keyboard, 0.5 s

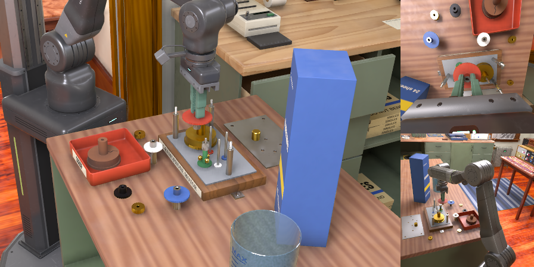R 16 685 1218, 0 100 0, -41 0 91, 15. Base. Camera 850, 2 52 85, 100 -3 0

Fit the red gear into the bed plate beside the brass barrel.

> d29 f4 w26 x15
